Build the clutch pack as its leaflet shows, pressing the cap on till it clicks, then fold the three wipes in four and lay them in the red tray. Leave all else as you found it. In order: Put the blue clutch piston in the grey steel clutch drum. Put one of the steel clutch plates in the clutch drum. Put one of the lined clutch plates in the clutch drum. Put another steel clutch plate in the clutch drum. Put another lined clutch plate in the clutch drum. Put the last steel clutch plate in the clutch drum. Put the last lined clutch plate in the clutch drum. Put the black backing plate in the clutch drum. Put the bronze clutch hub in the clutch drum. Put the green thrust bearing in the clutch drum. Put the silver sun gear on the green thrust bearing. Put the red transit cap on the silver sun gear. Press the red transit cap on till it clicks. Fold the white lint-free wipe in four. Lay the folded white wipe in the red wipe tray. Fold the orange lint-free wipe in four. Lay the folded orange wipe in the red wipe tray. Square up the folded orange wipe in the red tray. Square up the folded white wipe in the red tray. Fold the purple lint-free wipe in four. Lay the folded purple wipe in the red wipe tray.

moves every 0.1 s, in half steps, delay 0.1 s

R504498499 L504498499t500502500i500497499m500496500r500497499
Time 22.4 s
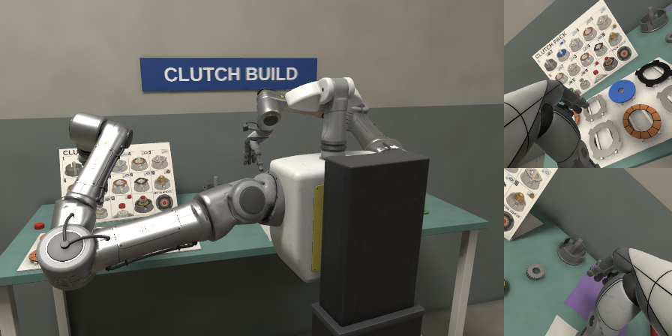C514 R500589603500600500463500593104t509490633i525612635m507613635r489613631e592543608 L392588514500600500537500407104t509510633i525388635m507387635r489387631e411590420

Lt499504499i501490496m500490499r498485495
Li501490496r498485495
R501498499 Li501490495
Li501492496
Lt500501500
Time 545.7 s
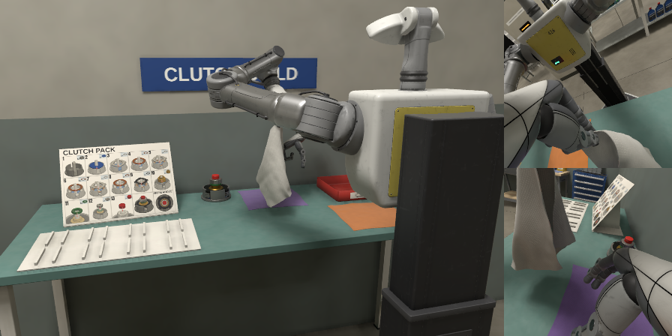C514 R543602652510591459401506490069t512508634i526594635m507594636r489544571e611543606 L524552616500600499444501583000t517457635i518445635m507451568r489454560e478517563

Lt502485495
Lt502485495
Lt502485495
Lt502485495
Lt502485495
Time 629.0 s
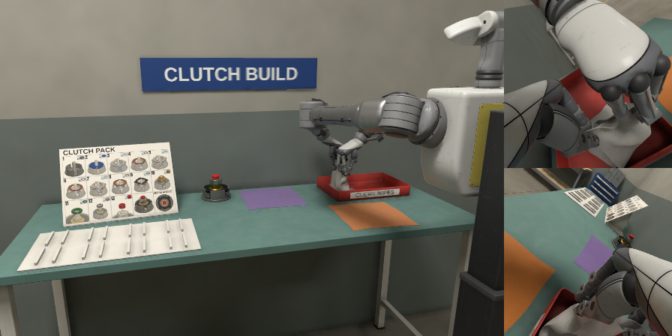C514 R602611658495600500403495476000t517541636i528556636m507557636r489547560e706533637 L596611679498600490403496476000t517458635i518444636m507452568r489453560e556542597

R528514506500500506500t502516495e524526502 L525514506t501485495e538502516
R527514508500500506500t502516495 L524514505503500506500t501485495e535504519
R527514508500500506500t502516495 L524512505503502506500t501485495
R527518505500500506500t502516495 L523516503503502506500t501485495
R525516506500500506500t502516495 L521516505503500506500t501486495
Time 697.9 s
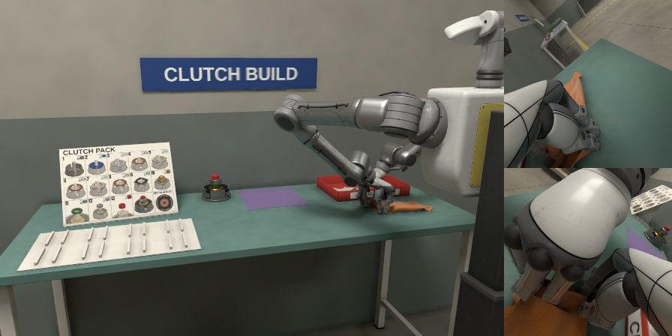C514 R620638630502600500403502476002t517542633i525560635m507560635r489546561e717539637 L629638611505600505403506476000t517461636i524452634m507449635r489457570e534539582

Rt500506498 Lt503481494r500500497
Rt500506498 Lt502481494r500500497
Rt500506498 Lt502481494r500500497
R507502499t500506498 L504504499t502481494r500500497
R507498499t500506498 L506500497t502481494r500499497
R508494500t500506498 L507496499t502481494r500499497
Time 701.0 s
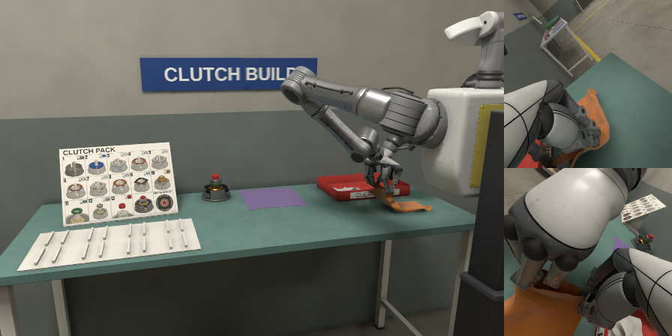C514 R627615634500600500403500476000t517542633i525559635m507558634r489546561e725517636 L634614612500600504403501476000t517458636i526450634m507449635r489454560e542512586

R508456506500500500500t500506498 L508454503500500503500t502483495
R508456506t500506498e511478495 L508454506t502483495
R508454506t500506498i499496499e511480495 L511454506t502483495
R510454504t500506498e514484495 L511454506t502483494
R510456504t500507498e514488495 L508454506t502484494
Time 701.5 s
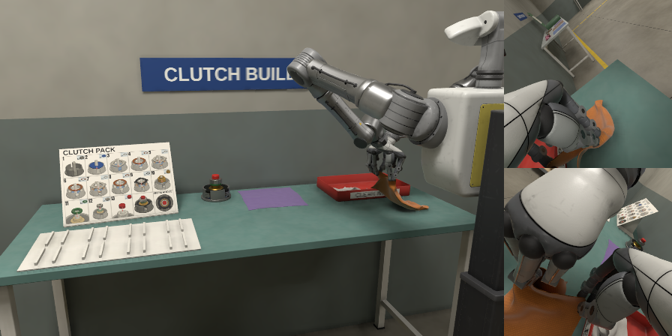C514 R629603637500600500403500476000t517542633i525558635m507558634r489546561e729509634 L637602614499600504403500476000t517458636i526450634m507449635r489454560e547498585

R508456506t500507498e516484493 L508454506t502484494
R508454509t500507498e514488495 L508454506t502484494
R507456507t500507498e514490495 L508456506t502483495
R507460507t500507498e513494496 L508458506t502483495
R507466504t500507498e510496496 L507464504t502483495
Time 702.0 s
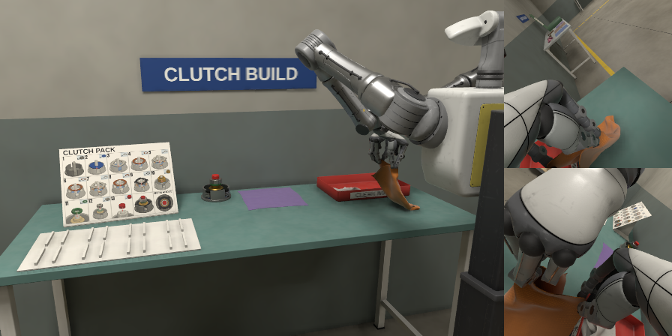C514 R631593639500600500403500476000t517542633i525558635m507558634r489546561e733505632 L638592616499600504403500476000t517458636i526450634m507449635r489454560e552486582

R506470503t500507498i499495498e509496497 L506470503t502483494
R504478502t500507498e504500499 L504478502t502484494
R501486501t500507498e503502500 L501486501t502484494
R500494500t500507498e499504501 L500492500t502484495
Rt500507498 L500496497t502483495
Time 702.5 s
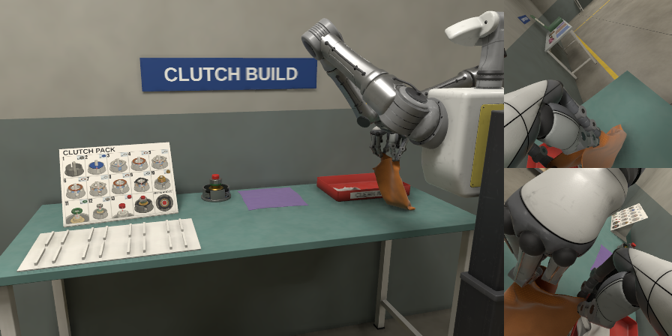C514 R633587640500600500403500476000t517542633i525558635m507558634r489546561e736503631 L639585617499600504403500476000t517458636i526450634m507450635r489454560e556478579

R500498497t500507498m499496499 Lt502483495
Rt500507498 Lt502483495
Rt500507498 Lt502484494
Rt500508497 Lt502484494
Rt500508497 Lt502484494
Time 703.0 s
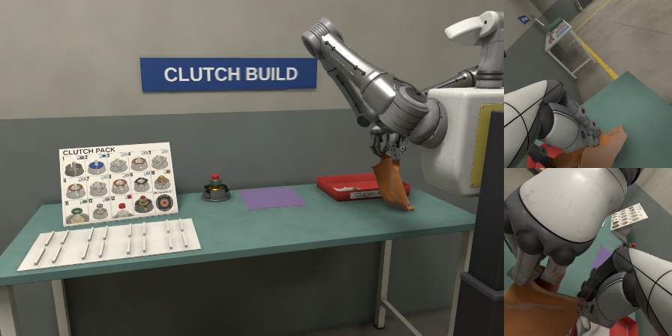C514 R632587640500600500403500476000t517542634i525558635m506558635r489546561e736503631 L639585617499600504403500476000t517458636i526450634m507449635r489454560e556478579

Rt500508497 Lt502483495
Rt500508497 Lt502483495
Rt500508497 Lt502483495
Rt500508497 Lt502484494
Rt500508498 Lt502484494
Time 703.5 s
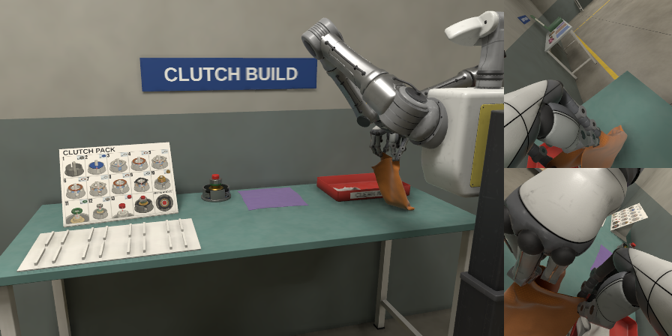C514 R632587640500600500403500476000t517542633i525558635m506558635r489546561e736503631 L639585617499600504403500476000t517458636i526450634m507449635r489454560e556478579

Rt500508498 Lt502484494
Rt500508498 Lt502483495
Rt500508497 Lt502483495
Rt500508497m500496498 Lt502483495
Rt500508497 Lt502484494
R500496497t500508497 L500496497t502484494
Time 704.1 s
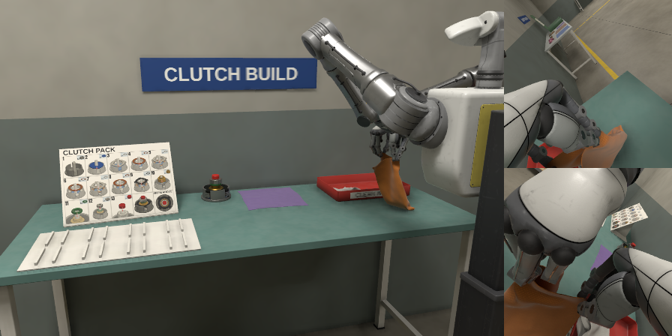C514 R632587640500600500403500476000t517542633i525558635m506558635r489546561e736503631 L639585617499600504403500476000t517458636i526450634m507449635r489454560e556478579

R500492497t500508497 L500492497t502484494
R499486496t500508497 L500486497t502483495
R499482496t500508498 L500482497t502483495
R499476496t500508498 L497476497t502483495
R499470496t500508498 L497472497t502484495
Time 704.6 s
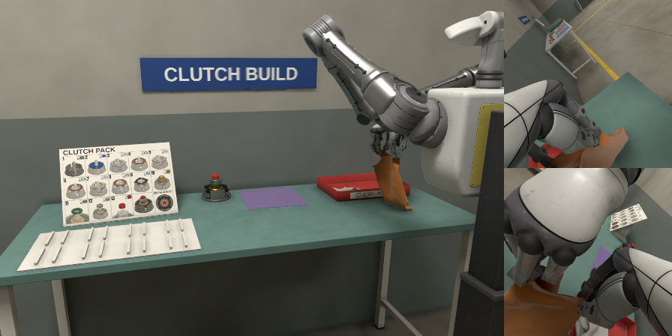C514 R632584640500600500403500476000t517542633i525558635m506558634r489546561e736502630 L639582617499600504403500476000t517458636i526450634m507449635r489454560e558474577

R500466494t500508497 L499468496t502484494
R497464494t500508497 L499464496t502484494
R497462494t500508497e499486496 L499462499t502484494
R502466496t500508497e499488496 L501468499t502483495
R507482499t500508497e506498497 L507486499t502483495
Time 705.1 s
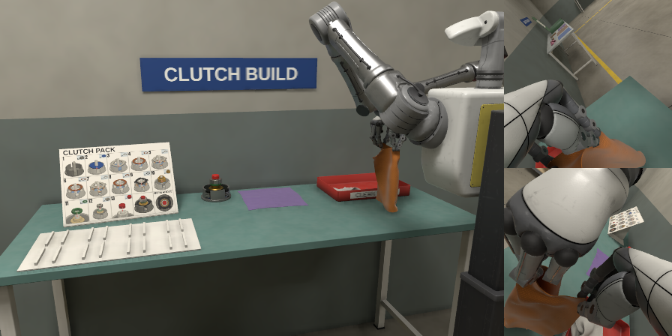C514 R632576639500600500403500476000t517542633i525558635m506558635r489546561e737498629 L639575617499600504403500476000t517458635i526450634m507450635r489454560e561466572

R514500500t500508497e508508500 L514506500t502483495
R518516502t500508498i499495499e511514503 L520520503t502484494
R520524503t500508498e511516503 L521524505t502484494
R523526503t501509498e514518503 L523524503t502484494
R524522502499500501500t501509497i499494498e518520502 L525522503500500500500t502484495
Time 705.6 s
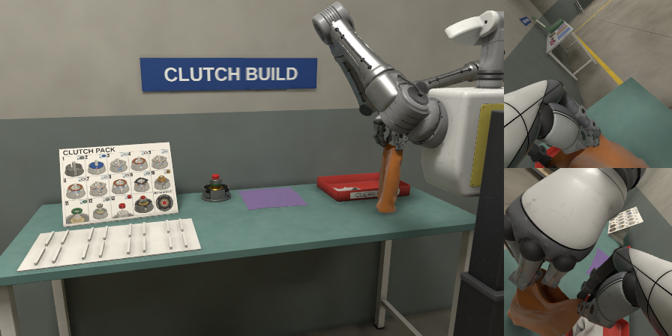C514 R636577640500600500403500476000t517542634i525558635m506557634r489546561e741500628 L643577618499600503403500476000t517458636i526450634m507449635r489454560e564469577

R527518502t501509497 L528516503t502483495
R531516504500500503500t501509497m500496498 L531514504501500501500t502483495
R534514506t501509497 L532512505500500503500t502483495
R532512505t501509497 L532512505t502484494
R532510505499500501500t501509497 L532512505t502484494
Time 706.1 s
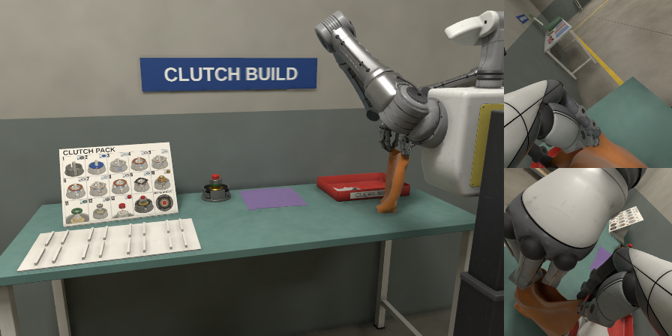C514 R644582642498600500403498476000t517542634i525557635m507557634r489546561e748504627 L651581620497600503403498476000t517457636i526450634m507449635r489454560e570473583

R531510504t501509497 L530512505501500501500t502484494
R531510506500500503500t501509497 L531510506t502484495
R532510505t501509497e526512492 L532508505t502484495
R532510505t501509497e523510492 L532508505500500500500t502484495
R531510504499500501500t501509497e521514493 L530510505500500503500t502484495
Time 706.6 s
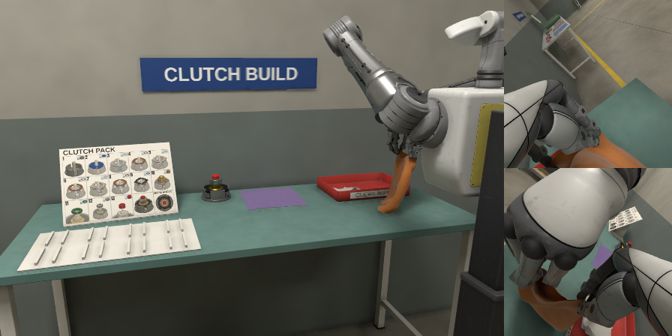C514 R652585644496600499403496476000t517542634i525557635m507557634r489546561e755507625 L659584622496600503403497476000t517458636i526450634m507449635r489454560e575476588

R531508506t501509497 L530510505t502484495
R531508506500500503500t501509497 L531508506t502484495
R532510505t501509497 L531508504500500500500t502484495
R531508504t501509497 L531508504501500501500t502484495
R530508505499500501500t501509497 L528508503501500501500t502484495
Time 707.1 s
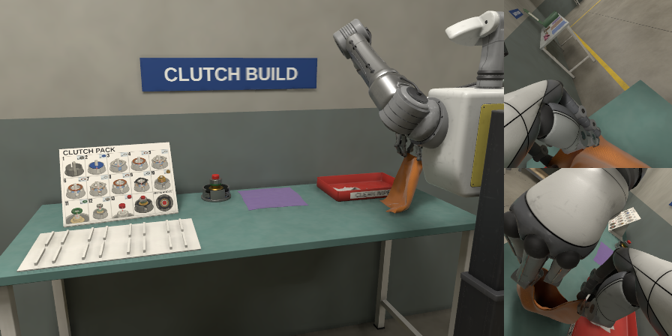C514 R661588646494600499403494476000t517542634i525557635m507557634r489546561e763510622 L667587624494600502403495476000t517458636i526450634m507449635r489454560e585477592

R525506503t501509497 L525508503t502484494
R520506503t501509497 L520504503500500500500t502484494
R514504503501500501500t501509497 L516504502t502484494
R508502500t501509497 L508502500501500501500t502484495
R506500497t501509497 L504500499t502484495
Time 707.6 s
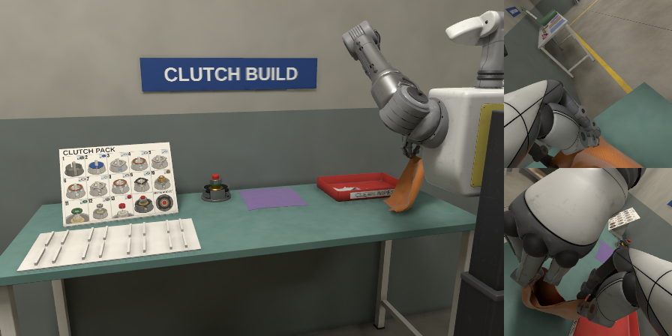C514 R667590648493600498403492477000t517542634i525557635m507557634r489546561e768513620 L674589626493600502403494476000t517458635i526450634m507450635r489454560e592479594

Rt501509497 Lt502484495
Rt501509497 Lt502484495
Rt501509497 Lt502484495
Rt501509497 Lt502484495
Rt501509497 Lt502484495
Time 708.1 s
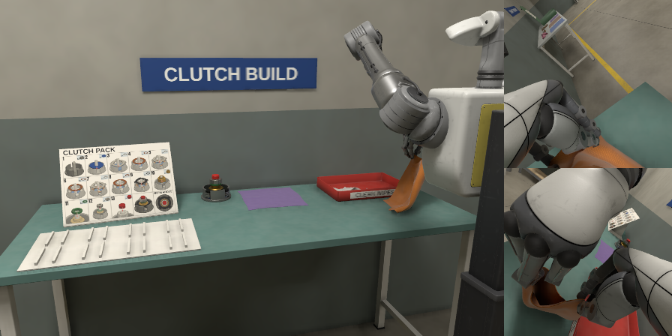C514 R668590648492600498403492477000t517542634i525557635m507557634r489546561e768513619 L675590626493600503403493476000t517458636i526450634m507449635r489454560e593479594

Rt501509497 Lt502484495
R497496497t501509497 L499498496t502484495
Rt501509497 L497498494t502484495
Rt501509497 Lt502484494
R497498497t501509497 Lt502484494
Rt501509497 Lt502484495
Rt501509497 Lt502484495
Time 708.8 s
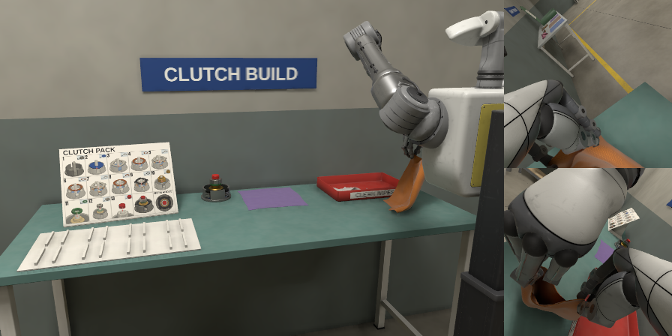C514 R668590648493600498403492477000t517542634i525557635m507557634r489546561e768513619 L675590625493600503403493476000t517458635i526450634m507449635r489454560e593479594

Rt501509497 Lt502484495
Rt501509497 Lt502484495
Rt501509497 Lt502484495
Rt501509497 Lt502484495
Rt501509497 Lt502484495e491510505
Rt501509497 Lt502484495e480520508
Rt501509497e493500504 Lt502484494e471530513
Rt501509497 Lt502484494e463540516
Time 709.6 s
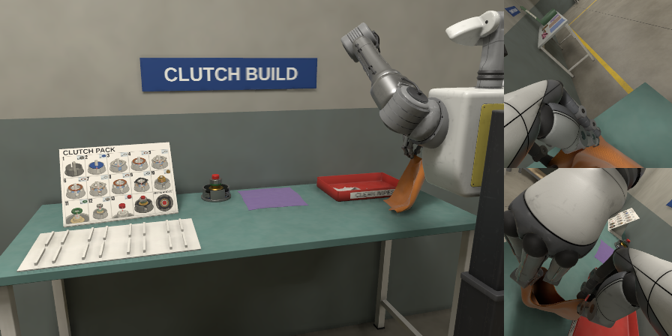C514 R668590648492600498403492477000t517542634i525557635m507557634r489546561e768513619 L675590626493600502403494476000t517458636i526450634m507449635r489454560e589483596

R497498497t501509497 Lt502484495e453556520
Rt501509497 Lt502484495e447574523
Rt501509497 Lt502484495e446586521
Rt501509497 Lt502484495e447596520
Rt501509497 Lt502484495e453604517
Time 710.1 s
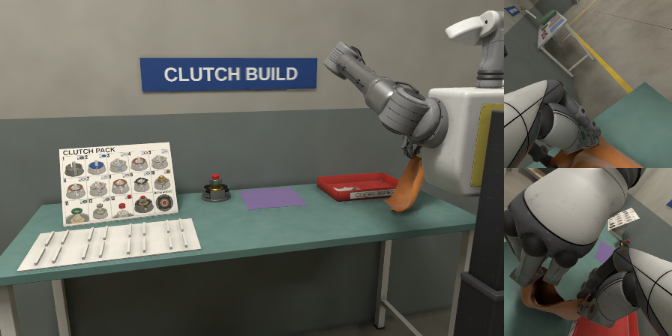C514 R668590648492600498403492477000t517542634i525557635m507557634r489546561e768512619 L675590626493600502403493476000t517458636i526450634m507449635r489454560e577497600

Rt501509497 Lt502484495e464612515
Rt501509497 Lt502484495e467618509
R500500497t501509497 L500500497t502484494e480594505
R501500499t501509497 L501502499t502484494e498550504
R504504499499500501500t501509497 L507506499t502484495
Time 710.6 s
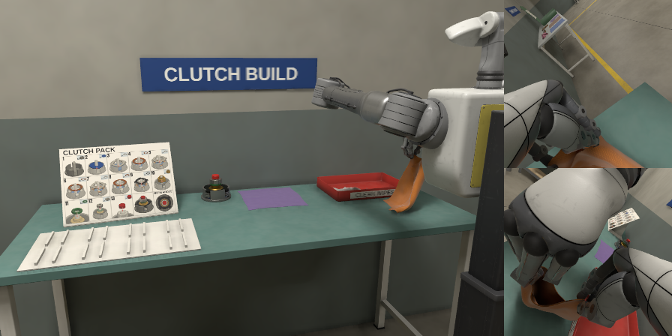C514 R668590648493600498403492477000t517542634i525557635m507557634r489546561e768513619 L675590626493600502403494476000t517458636i526450634m507449635r489454560e568525603

R510510499t501509497 L511510500500500503500t502484495
R516516502500500503500t501509497 L514516500t502484495
R520518506500500503500t501509497 L520518503500500503500t502484495
R522524506498500504500t501509497 L523524503t502484495
R525526506498500504500t501509497 L527526505500500503500t502484495
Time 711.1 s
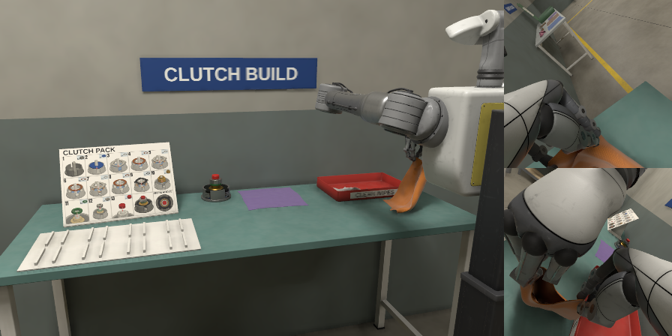C514 R672594650490599497403490477000t517542634i525557635m507557634r489546561e771516618 L679594627491600502403491476000t517458636i526450634m507449635r489454560e573529605

R525526506498500504500t501509497 L527526505500500503500t502484495
R527526508501500504500t501509497 L527526505500500503500t502484495
R527528508501500504500t501509497 L527528505500500503500t502484495
R527528508498500504500t501509497 L528528503501500504500t502484495
R525528506498500504500t501509497 L528526503t502484495
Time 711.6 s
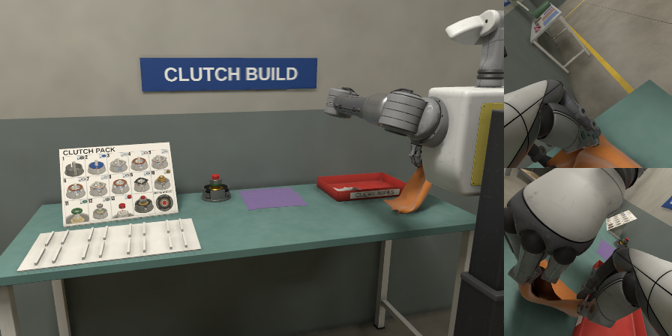C514 R679602652486599497404485477000t517542634i525557635m507557634r489546561e776523616 L686602629487599501404488476000t517457636i526450634m507449635r489454560e583534608

R525526506498500504500t501509497e506522497 L528526506500500503500t502484495
R527526505500500503500t501509497e506522497 L527528505500500503500t502484495
R528528506500500503500t501509497e506522497 L527528505500500503500t502484495
R528528506498500504500t501509497 L527526505500500503500t502484495
R528528506498500504500t501509497 L528528503500500503500t502484495
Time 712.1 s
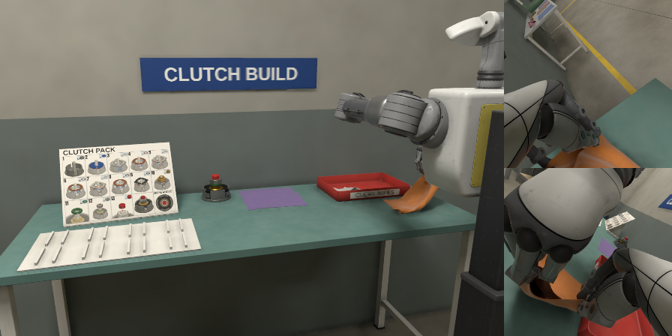C514 R687610655482598496405481477000t517542634i525558635m507557634r489546561e778528614 L694610631484599500404484476000t517457636i526450634m507449635r489454560e594538609

R527528505498500504500t501509497 L528528503501500504500t502484495
R527528505t501509497 L527528505t502484495
R525530503500500503500t501509497 L525528503500500503500t502484495
R525528503498500504500t501509497 L525530503500500503500t502484495e540514498
R527528505498500504500t501509497 L527528505t502484495
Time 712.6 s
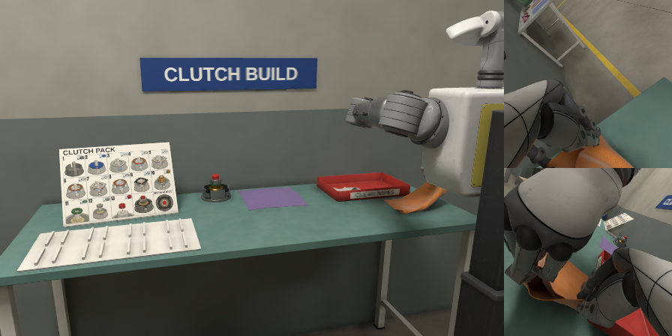C514 R694618657478597494405477477000t517542634i525558635m507557634r489546561e781535612 L702618633480598499405481476000t517457636i526450634m507449635r489454560e604542609

R527528505500500503500t501509497 L527528505500500503500t502484495
R525528503500500503500t501509497 L525528503501500504500t502484495
R525528503498500504500t501509497 L525528503501500504500t502484495
R527528505500500506500t501509497e499528499 L527528505t502484495
R527530505t501509497e496524501 L527528505500500503500t502484495
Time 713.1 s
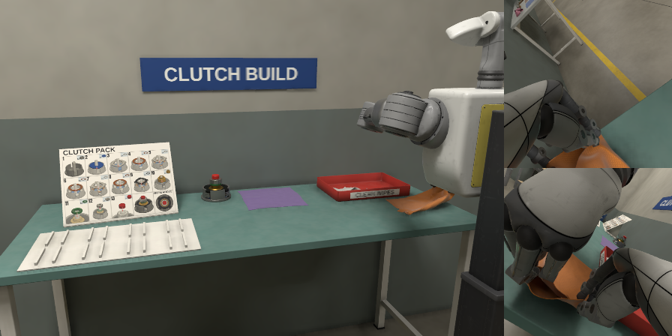C514 R702626658474596493406473477000t517542634i525558635m507557634r489546561e782542611 L709626635477597499405477476000t517457636i526450634m507449636r489454560e615547608

R524528505500500503500t501509497e496526501 L525526503t502484495
R523526503500500503500t501509497e500538494 L524526502500500503500t502484495
R521520502500500503500t501509497e502540493 L520522503t502484495
R517516500499500501500t501509497 L517516500501500501500t502484495
R511512500499500501500t501509497 L510512499501500501500t502484495
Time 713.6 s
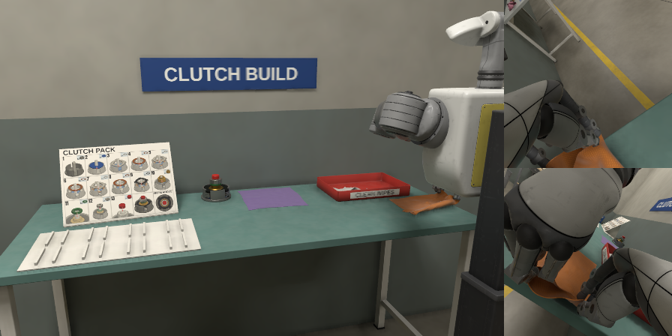C514 R708634660471595493407470477000t517542634i525558635m507557634r489546561e783549609 L716633636474597498406475477000t517457636i526450634m507449636r489454560e625551605

R506506500t501509497 L506506500t502484495
R503502500t501509497 L501502499t502484495
Rt501509497 Lt502484495
Rt501509497 Lt502484495
Rt501509497 Lt502484495
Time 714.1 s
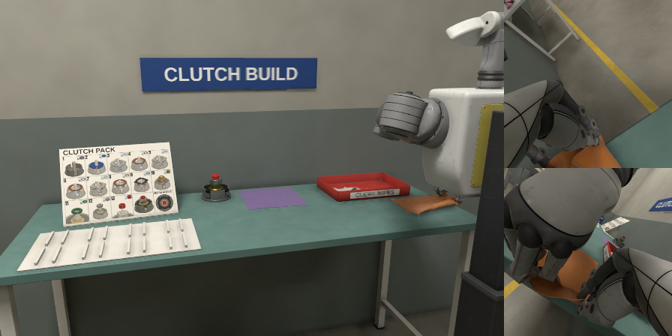C514 R710635660470595492408469477000t517542634i525558635m507557634r489546561e783550609 L717635636474597499406474477000t517457636i526450634m507449636r489454560e627552605

Rt501509497 Lt502484495
Rt500507498i499496499m500498499 L500500497t501487495i499501499m499503497
R501502499t499497499i500505500m500506500r500499504 L501502499500500497500t500499498i501492502m500491500r500502504
R504504499t498487500i501516500m500516501r500499506 L503502497502500496500t498514499i501480502m500480501r500503507
R504504499t497483501i500516500m500518501r500497508 L503502497503500494500t497518499i501479501m500480500r500501506
R504502499t498486501i500514500r500498507 L504502499t497517499i500481499m500482500r500501506
R507500499 L504502499502500496500i499489499m500491500r500501505
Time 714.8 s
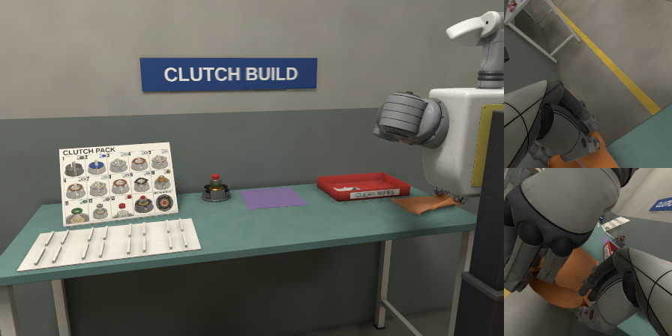C514 R710636661470595492408469477023t515532634i526570636m507571635r489544567e782550609 L718636637476597500406477477018t516467635i526435637m507432636r489456567e626554604

R507500499 L504500499500500494500t500503500m500496500
R507498499 L503498497500500494500
R507498499 L503496497502500496500
R508496500 L504496499503500494500
R510494502 L504496499
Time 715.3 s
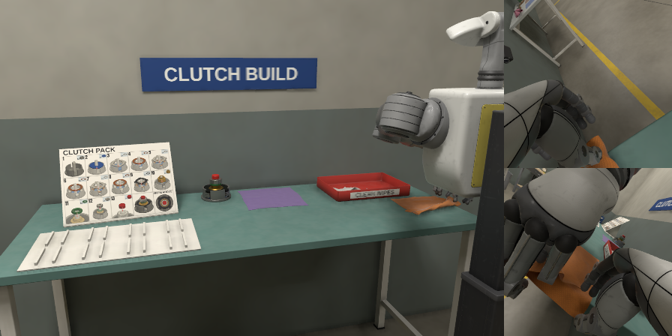C514 R713637661470595492408469477036t514525634i525577635m507577635r489543571e783551608 L720636637481598500405481477036t514476634i525424636m507424635r489457571e625555604

R513492502 L504492499502500496500
R514490500 L504488499502500496500
R514486500 L503486497
R513480502 L501482499
R511476500 L500476497
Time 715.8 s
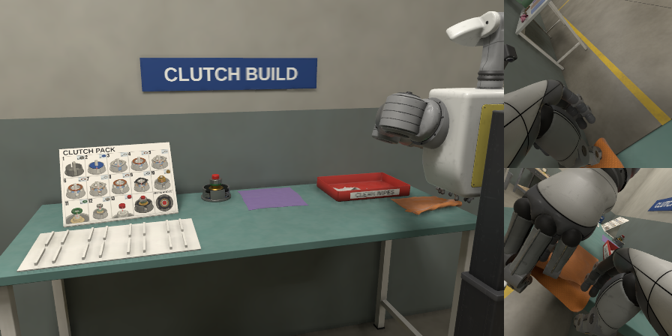C514 R717635662470595492408469477036t514525634i525577635m507577635r489543571e784549607 L722634638484599501404484476036t514476634i525424636m507424635r489457571e625554604

R508480500 L496474496
R507486502 L493476496
R508488503 L489470497e494478506
R513486505 L483458494e487468510
R517484506 L468454489499498501500
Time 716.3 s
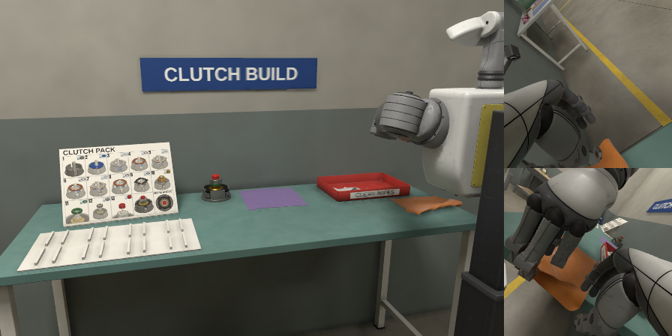C514 R719631663470595492408469477036t514525634i525577635m507577635r489543571e785548607 L721628637484599502404484476036t514476634i525424636m507424635r489457571e623551606

R520484506e502510496 L448462483499496501500
R515486505 L431476480497494503500
R508492503 L425490480497492503500
R504494502 L423500480494492503500
R501496499 L423502480494492503500
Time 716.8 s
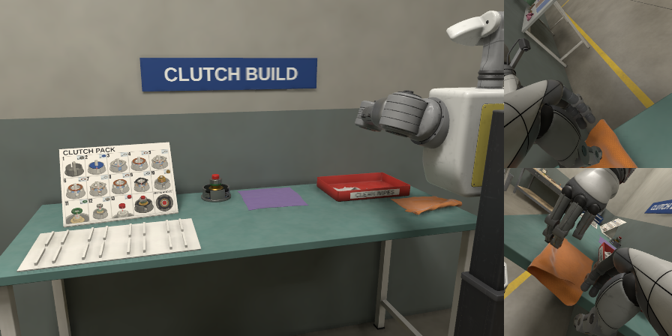C514 R724628665470595492408469477036t514525634i525577635m507577635r489543571e786548606 L705620633482598500406483472036t514476634i525424636m507424635r489457571e604545609

L423502480496492504500
L424502478496492504500e439490497
L424500478496492504500e439492494
L424500478496492504500e437492491
L423502480496492504500
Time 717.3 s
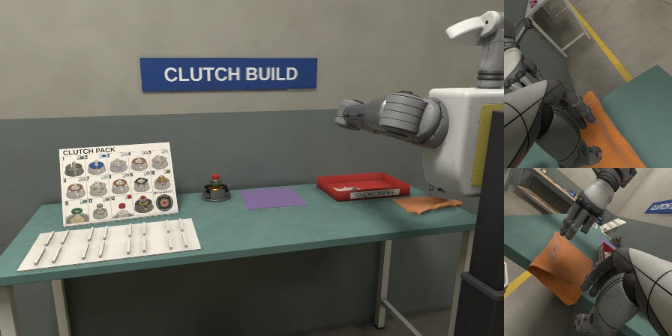C514 R724628665470595492408469477036t514525634i525577635m507577635r489543571e786548606 L685621629480598495408480465036t514476634i525424636m507424635r489457571e585543608

L423502480496492504500
L425500480496492504500
L424502478496492504500
L428502480497492503500
L435500482497494503500
